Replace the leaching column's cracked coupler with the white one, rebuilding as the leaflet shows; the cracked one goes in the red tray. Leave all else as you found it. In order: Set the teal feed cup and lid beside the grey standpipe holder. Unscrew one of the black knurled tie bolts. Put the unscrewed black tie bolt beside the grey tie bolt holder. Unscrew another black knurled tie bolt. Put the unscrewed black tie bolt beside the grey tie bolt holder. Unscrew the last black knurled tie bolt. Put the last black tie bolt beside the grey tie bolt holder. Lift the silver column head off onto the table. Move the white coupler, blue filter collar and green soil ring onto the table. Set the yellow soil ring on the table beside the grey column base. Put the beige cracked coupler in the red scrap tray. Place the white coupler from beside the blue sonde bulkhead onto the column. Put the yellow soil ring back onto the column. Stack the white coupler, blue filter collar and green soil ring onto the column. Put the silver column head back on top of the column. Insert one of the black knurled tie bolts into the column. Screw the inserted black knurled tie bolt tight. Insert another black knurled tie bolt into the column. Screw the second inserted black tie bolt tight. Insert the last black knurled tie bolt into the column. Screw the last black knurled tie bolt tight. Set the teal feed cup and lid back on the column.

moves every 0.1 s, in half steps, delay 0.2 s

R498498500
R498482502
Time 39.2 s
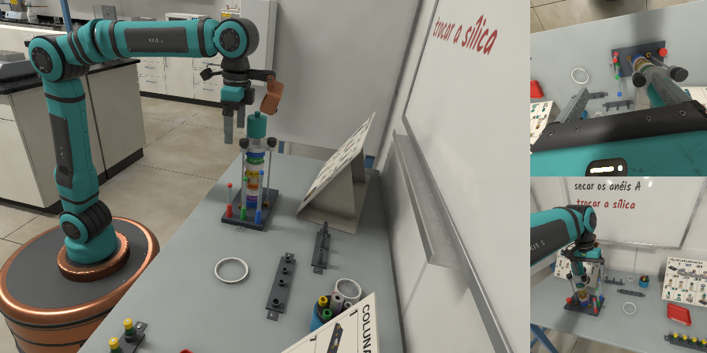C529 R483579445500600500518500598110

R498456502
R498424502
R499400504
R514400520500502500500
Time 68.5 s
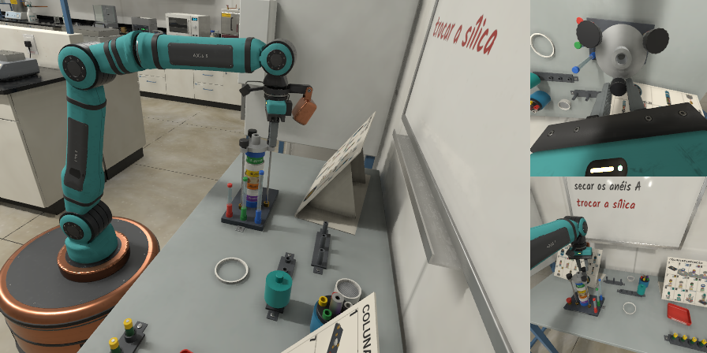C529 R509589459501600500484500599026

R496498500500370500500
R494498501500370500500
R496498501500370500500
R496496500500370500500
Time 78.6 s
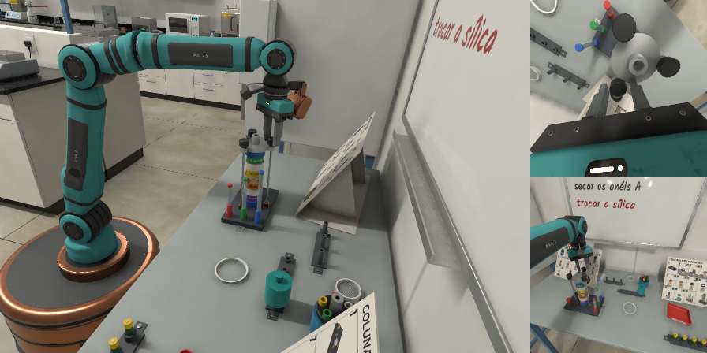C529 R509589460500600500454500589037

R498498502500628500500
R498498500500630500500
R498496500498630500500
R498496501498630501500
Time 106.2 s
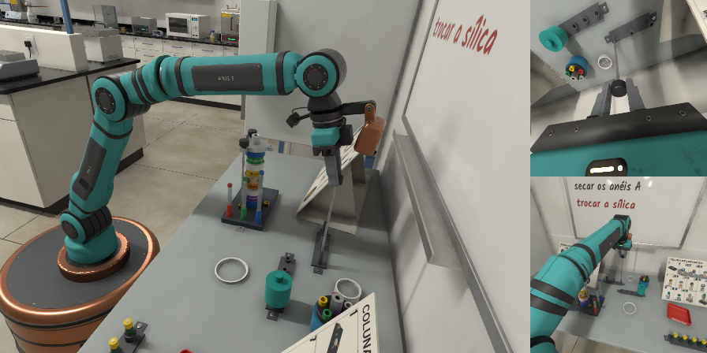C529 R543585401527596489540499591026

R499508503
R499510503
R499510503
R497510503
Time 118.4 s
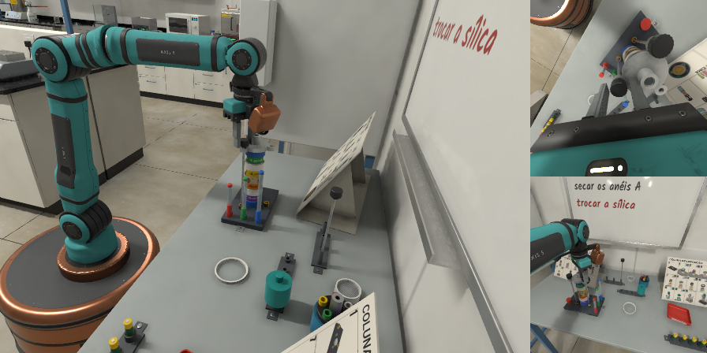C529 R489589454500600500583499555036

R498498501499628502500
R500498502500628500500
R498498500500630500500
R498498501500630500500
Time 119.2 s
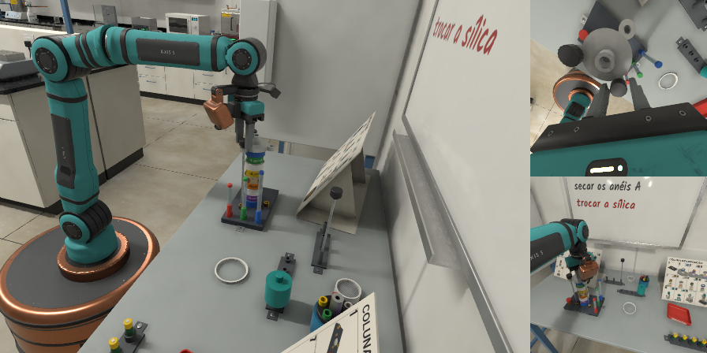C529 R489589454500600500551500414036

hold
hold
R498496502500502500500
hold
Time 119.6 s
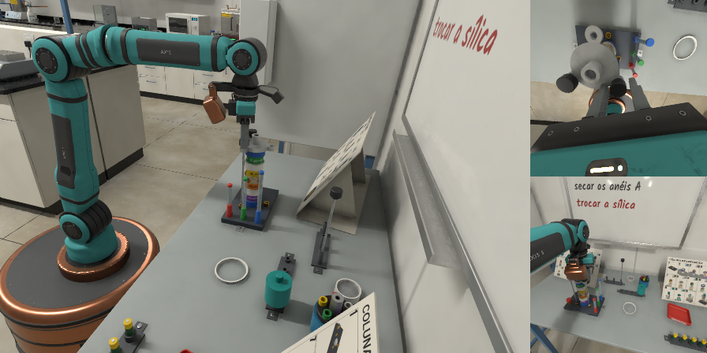C529 R489589454500600500507500400036

hold
R498498500500498500482
R498498500500490500500
R498498500500452500500
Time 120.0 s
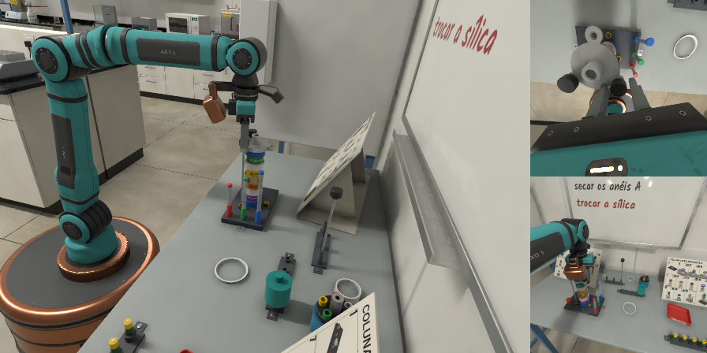C529 R489589454500600500506500400036

R498498500500410500500
R498498500500382500500
R497498501500372500500
R497498501500370500500
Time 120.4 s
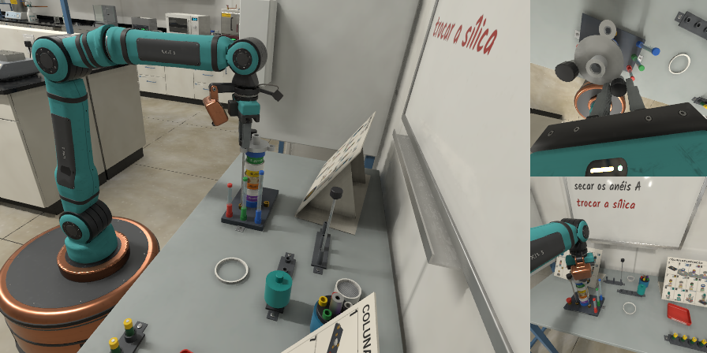C529 R489589454500600500540500408027

R497498500500370500500
R497498500500372500500
R498498501499372498500
R498498501499370498500
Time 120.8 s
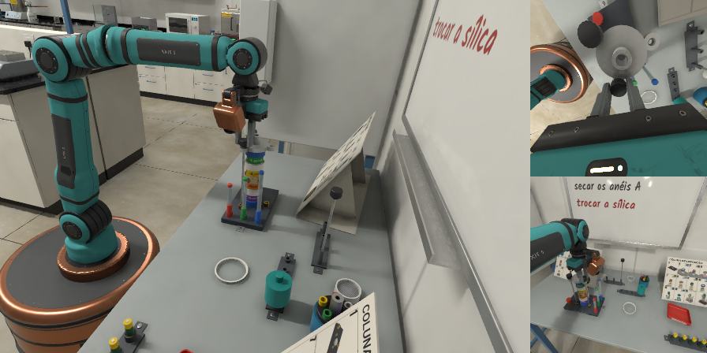C529 R489589454500600500594500465027

R498498500500370500500
R498498500500370500500
R497498501500372500500
R497498501500372500500
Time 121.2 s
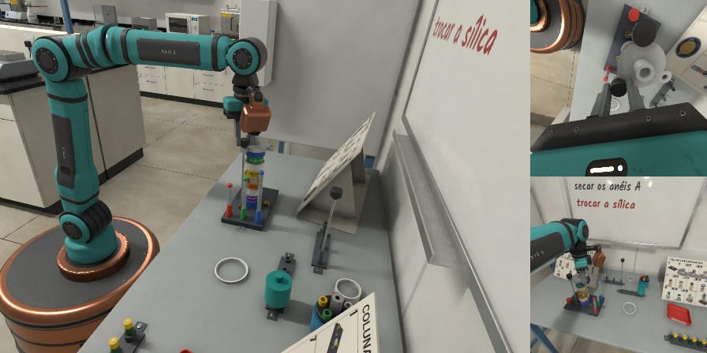C529 R489589454500600500590500544027

R497498500501370499500
R497498500500370500500
R497498499500370500500
R496498501500372500500
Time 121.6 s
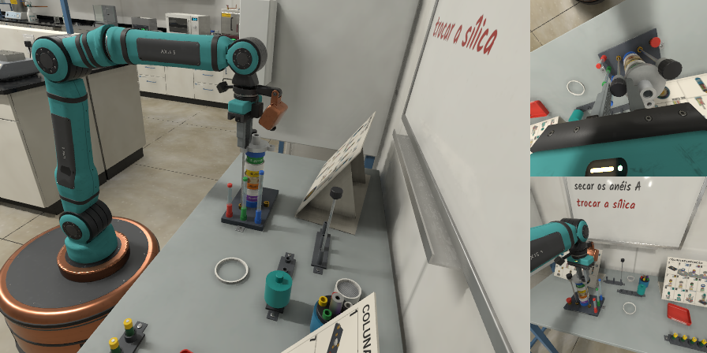C529 R489589454500600500531500595027

R496498500500372500500
R498498500500370500500
R497498501500370500500
R497498501500370500500
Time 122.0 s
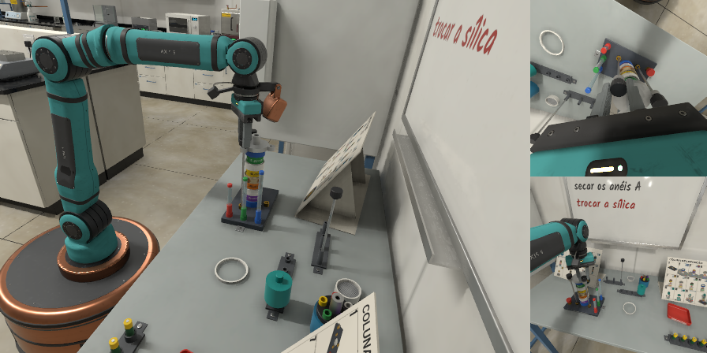C529 R489589454500600500453500588027

R497498500500370500500
R497498499500370500500
R497498499500372500500
R498498500500372500500
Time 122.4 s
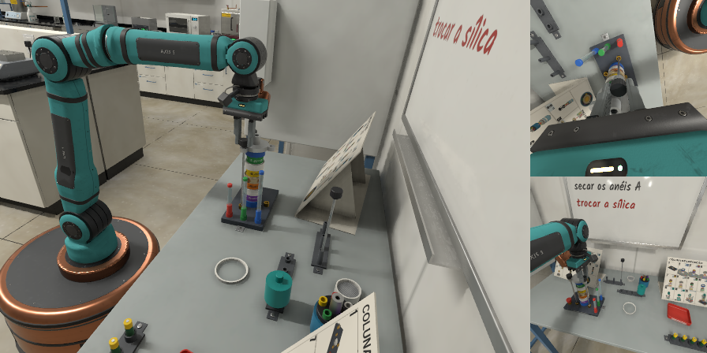C529 R489589454500600500403500526027

R498498500500372500500
R498498500500370500500
R497498501500378500500
R497498500500414500500
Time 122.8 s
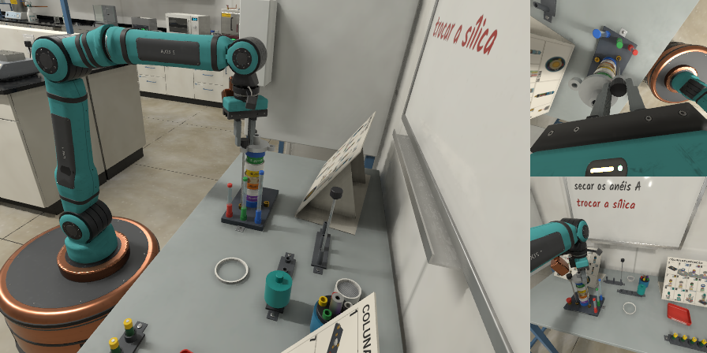C529 R489589454500600500414500449027

hold
hold
hold
hold
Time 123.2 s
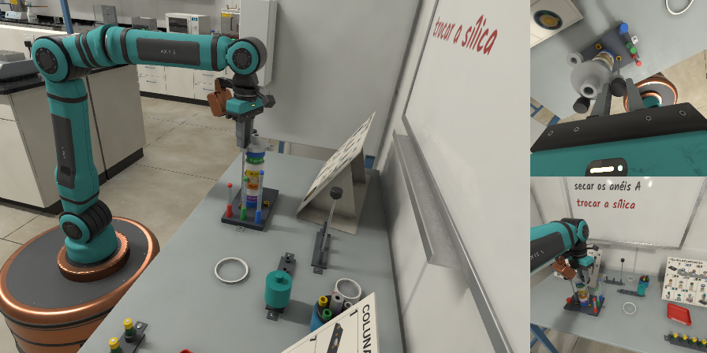C529 R489589454500600500447500415027

R497498499500500500510
R497498499500510500500
R497498499500546500500
R497498499500588500500
R497498500500618500500
R497498500500630500500
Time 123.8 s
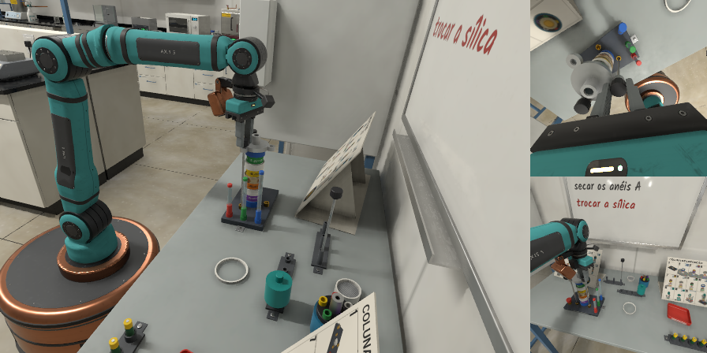C529 R489589454500600500440500420027

R497498501500630500500
R497498501500630500500
R498498502500630500500
R498498500500630500500
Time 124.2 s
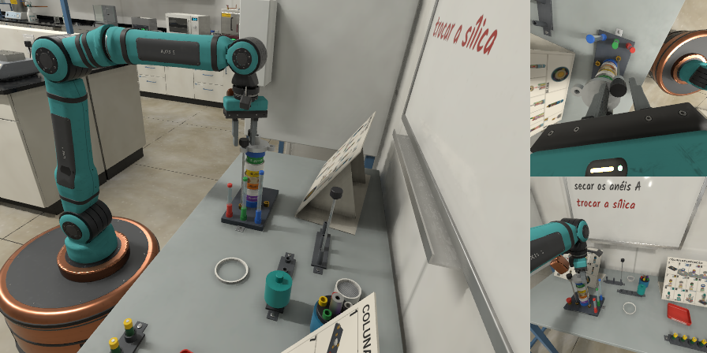C529 R489589454500600500401500483037

R498498500500628498500
R498498501499628498500
R498496501500630500500
R499498501500630500500
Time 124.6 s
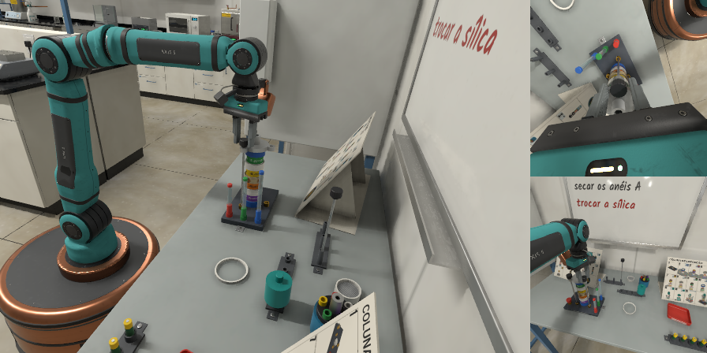C529 R489589454500600500420500559037

R497498501500630500500
R497498501500628500500
R498496502500628498500
R498498500500628500500
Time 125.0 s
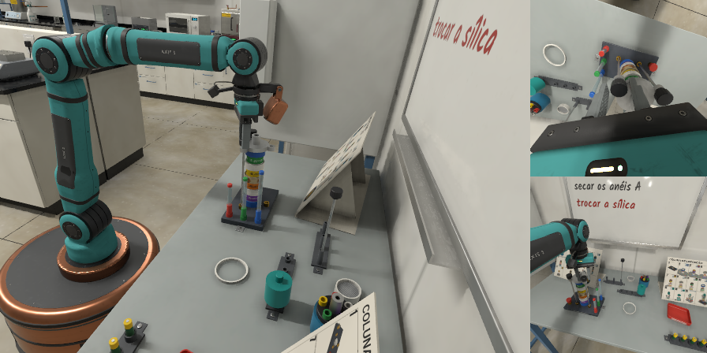C529 R489589454500600500488500599037

R498498501500630500500
R498498501500630500500
R498498501500630500500
R497498500499628502500
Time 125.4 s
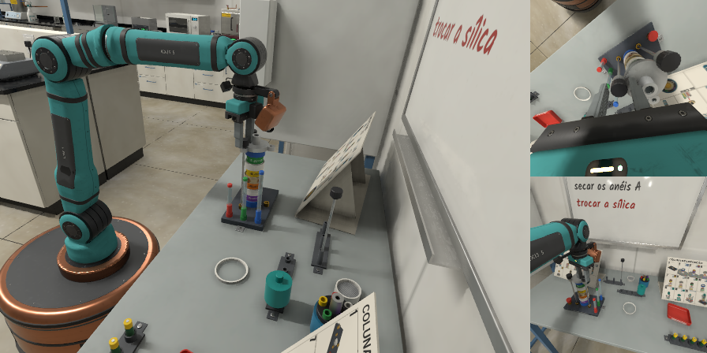C529 R489589454500600501563499578037

R497498501499628502500
R498498501500630500500
R498496502500630500500
R498496500500630500500
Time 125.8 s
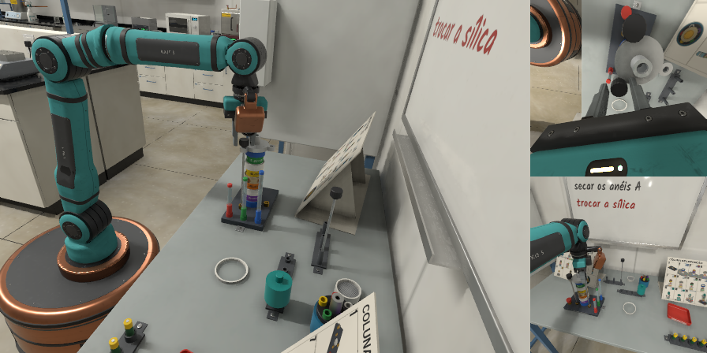C529 R489589454500600500600500508037

R500498500500628500500
R500498500500628500500
R499498501500628500500
R497498500502622501500
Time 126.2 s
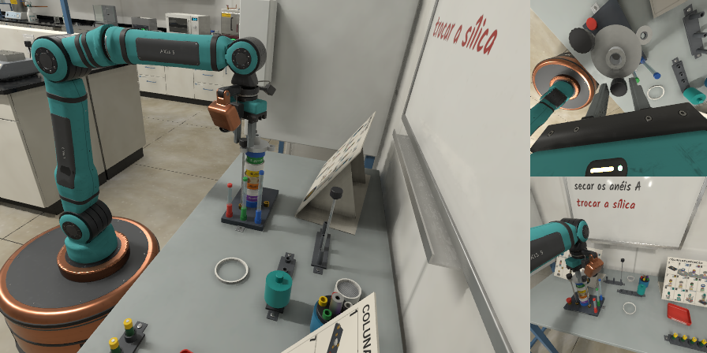C529 R489589454500600500575500434037

R497498501502586501500
hold
hold
hold
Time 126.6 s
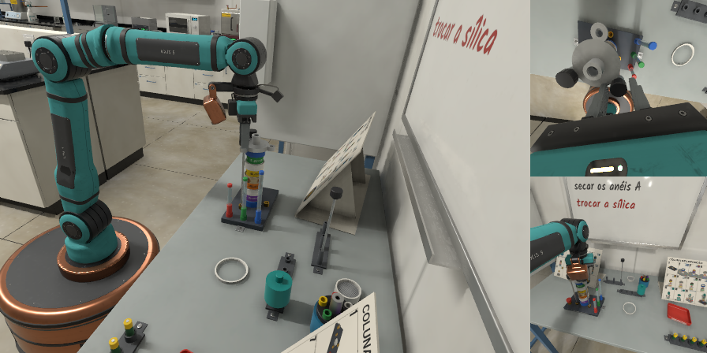C529 R489589454500600500511500401037

hold
R498498500500498500482
R498498500498490500500
R498498500498454500500
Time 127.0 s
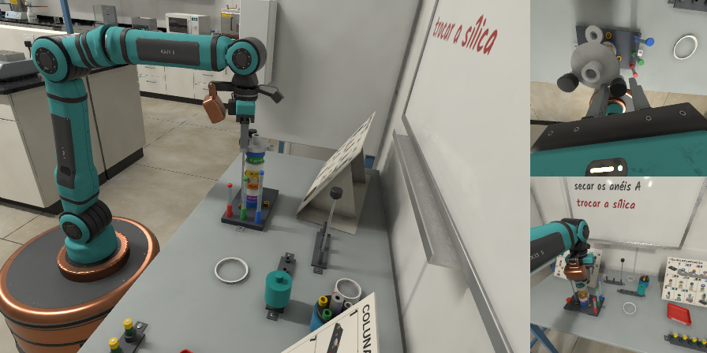C529 R489589454500600501507501400037

R498498500500412500500
R498498500500382500500
R497498501498372499490
R497498501498370499500
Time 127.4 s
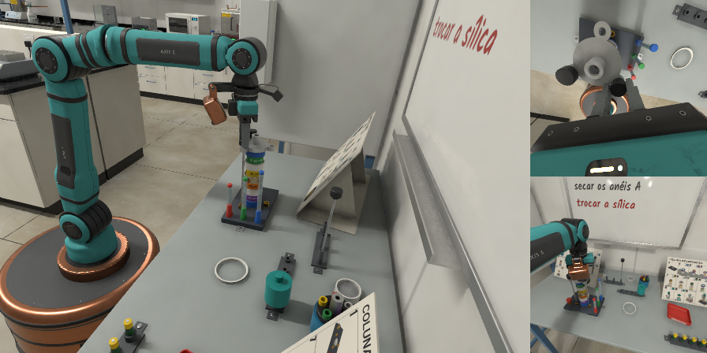C529 R489589454500600500531500405026

R497498500500370500500
R498498501500372500500
R498498501499372498500
R498498501499372498500
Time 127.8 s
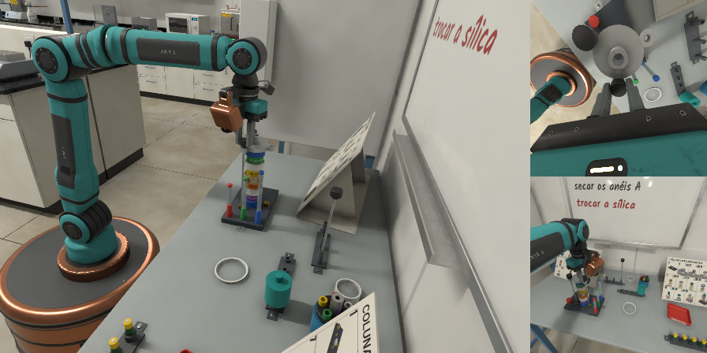C529 R489589454500600500590500456026

R498498500500370498500
R498498502500370498500
R497498501500370500500
R497498501500370500500
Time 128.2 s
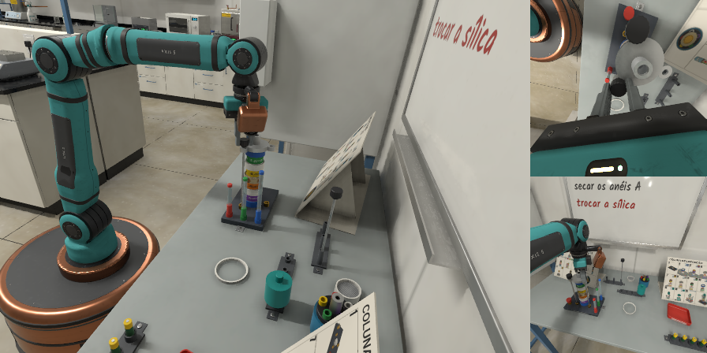C529 R489589454500600500594500534026

R497498500501370499500
R496498501502372499500
R496498502500372500500
R496498501500372500500
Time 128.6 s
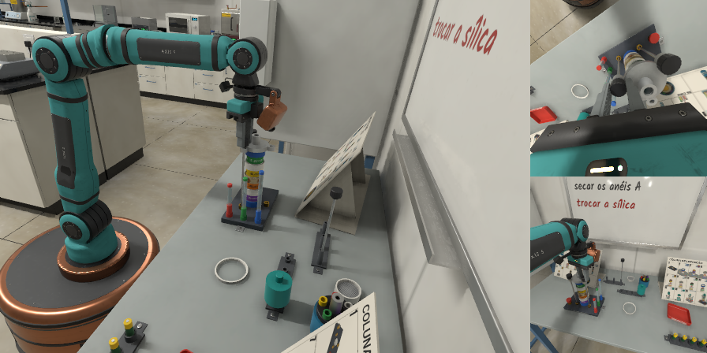C529 R489589454500600500540500592026

R496498500500370500500
R496498499500370500500
R496498500500370500500
R496498499500372500500
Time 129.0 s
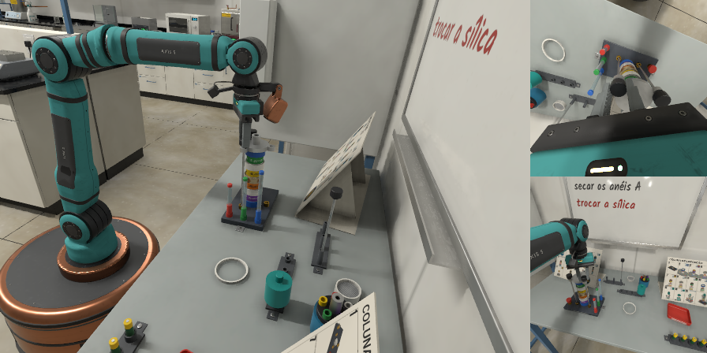C529 R489589454500600500462500592026

R497498500500372500500
R497498499500370500500
R497498499500370500500
R498498498500370500500
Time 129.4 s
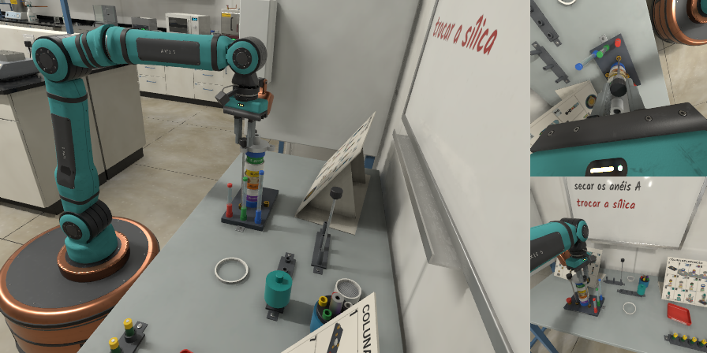C529 R489589454500600500407500536026

R498498500500372500500
R498498500500372500500
R498498499500378500500
R497498500500414500500
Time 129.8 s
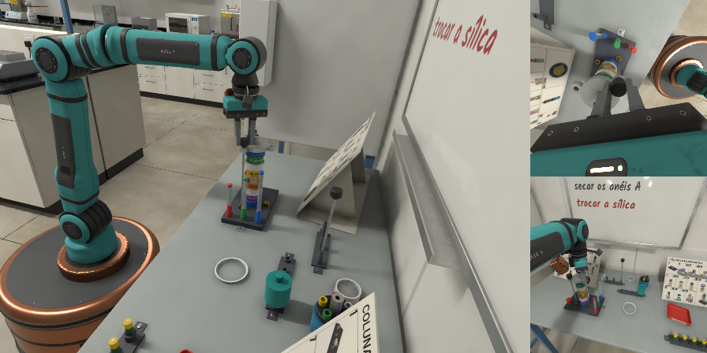C529 R489589454500600500409500458026

R497498500
hold
hold
hold
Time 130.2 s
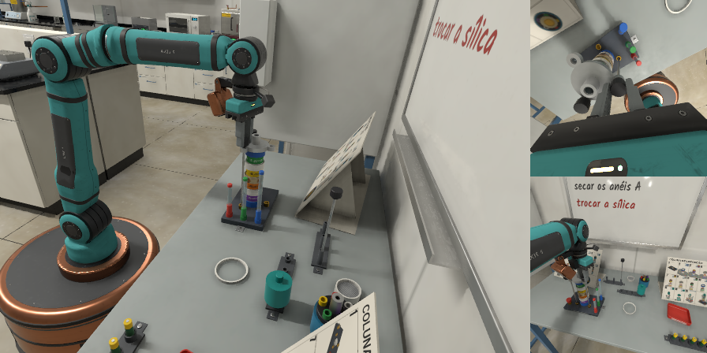C529 R489589454500600500447500415026

R497498499500500500510
R497498499500510500500
R497498499500546500500
R498498501500588500500
R498498501500618500500
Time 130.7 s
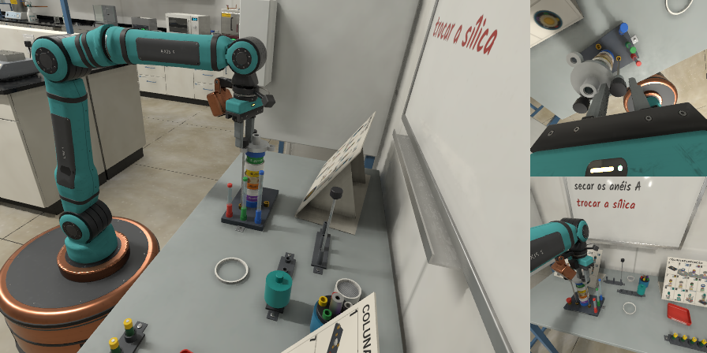C529 R489589454500600500446500416036

R499498501500628500500
R497496501500630500500
R497496501500630500500
R498498500500630500500
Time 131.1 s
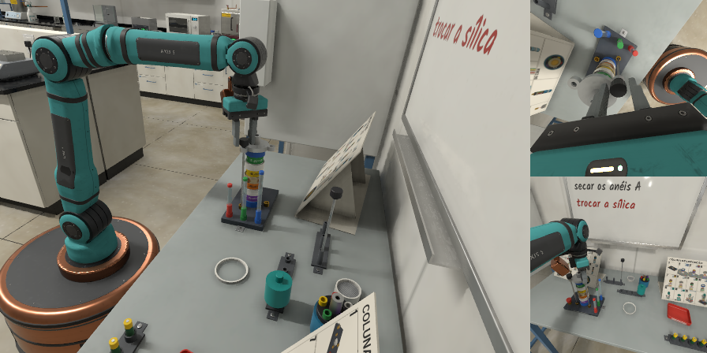C529 R489589454500600500407500464036

R498498500500628498500
R498498500500628498500
R498496501500628500500
R498498501500630500500
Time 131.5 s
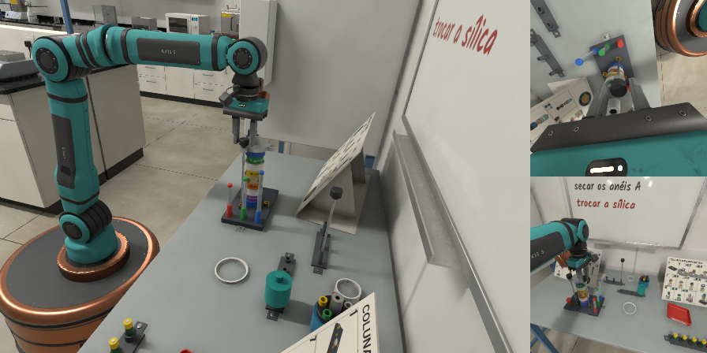C529 R489589454500600500409500542036

R499498501500630500500
R497498501501630498500
R497496501501628498500
R498498500500628500500
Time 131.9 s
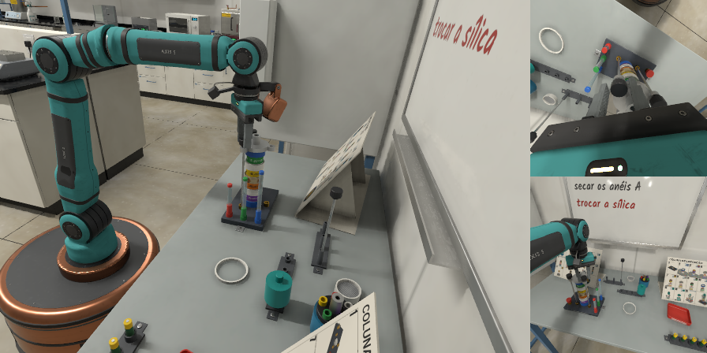C529 R489589454500600500468500595036

R498498500498628500500
R498498501498630501500
R496498502500630500500
R497498503500630500500
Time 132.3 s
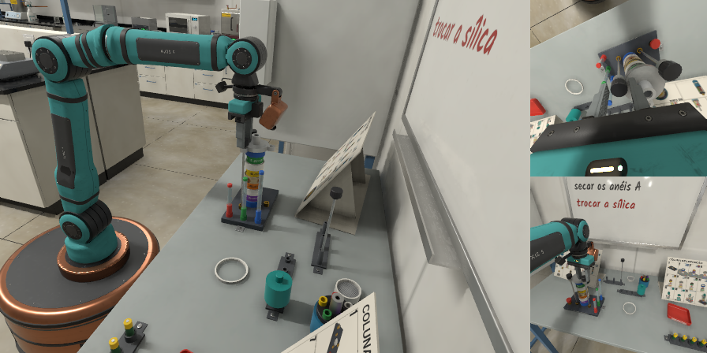C529 R489589454500600500546500589036

R499498502500628500500
R499498502500628500500
R498498499500630500500
R498498500500630500500
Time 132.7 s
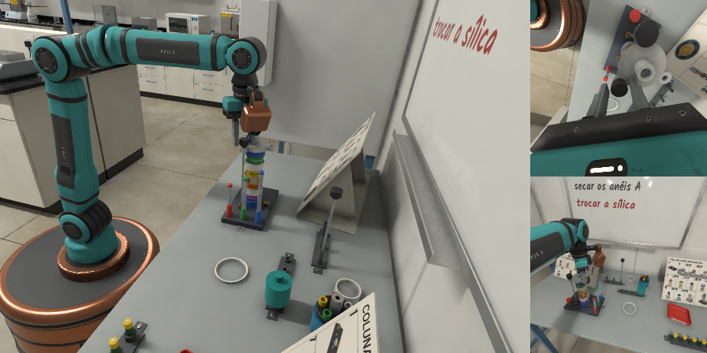C529 R489589454500600500596500528036

R498496500500630500500
R498496501500628500500
R498498501500628500500
R499498501501628501500
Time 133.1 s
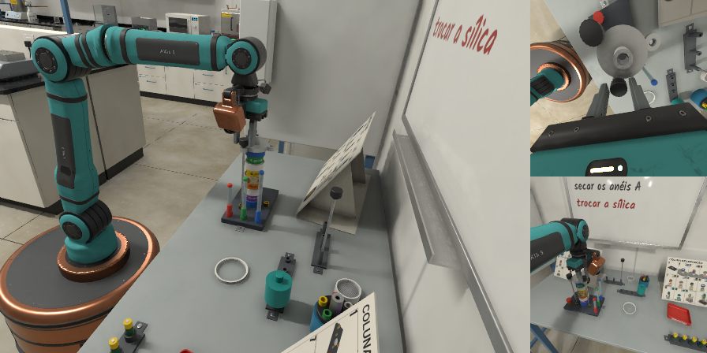C529 R489589454500600500586500450036

R499498502502622501500
R497498501500584500500
R498498500500542500500
hold
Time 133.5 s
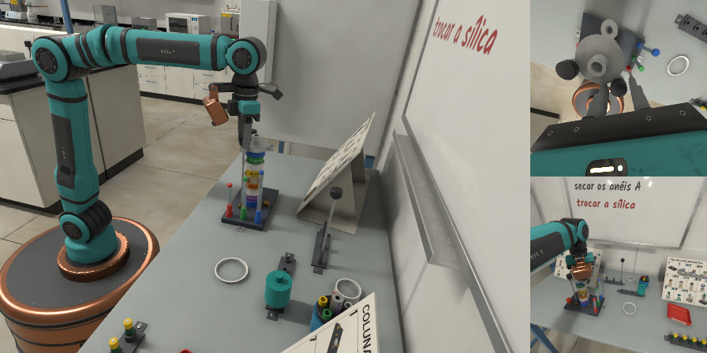C529 R489589454500600500525500403036

R498498500
hold
R498496502500500500483
R498496502500498500500
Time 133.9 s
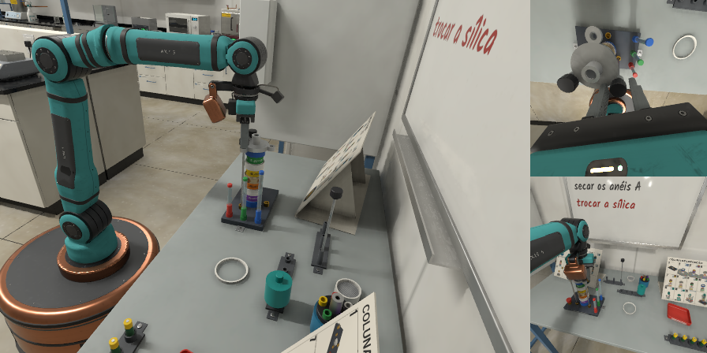C529 R489589454500600500506500400036

R498498502500490500500
R498498500500452500500
R498498500500412500500
R498498500500382500500
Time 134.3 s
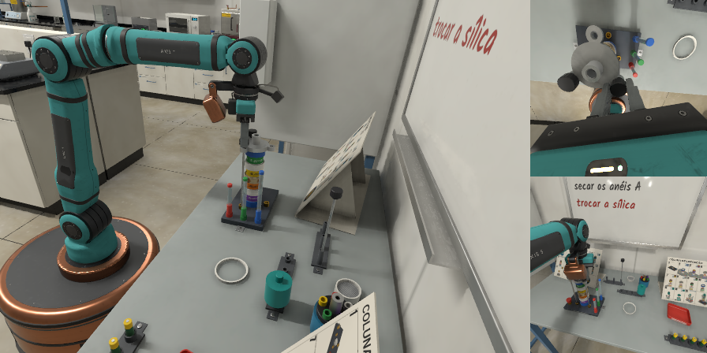C529 R489589454500600500508500400026

R498498499500372500490
R497498501500370500500
R497498500500370500500
R498498501500372500500
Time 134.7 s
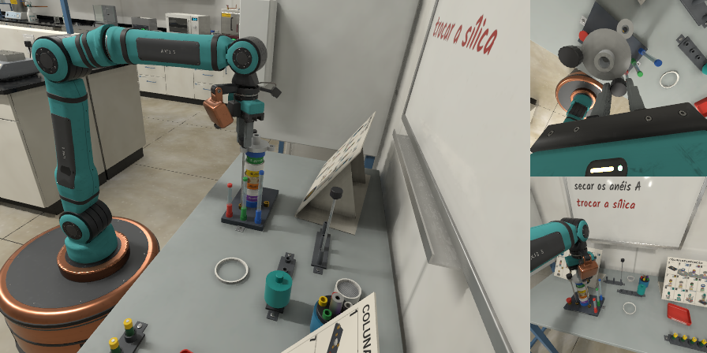C529 R489589454500600500565500424026

R498498501500372500500
R498498501500372500500
R498498500500370500500
R498498502500370500500
